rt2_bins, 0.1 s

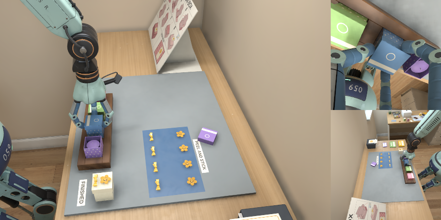R 360 -23 85, -5 -4 -100, -7 -100 4, 49, tips 0 -28 146, 30 17 146, -31 17 146. Base. Camera 442 -677 673, 15 74 -66, 98 -20 1

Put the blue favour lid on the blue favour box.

0 128 128 127 130 126 128 193 128 128 128 128 128 128 128 128 128 128 128 128
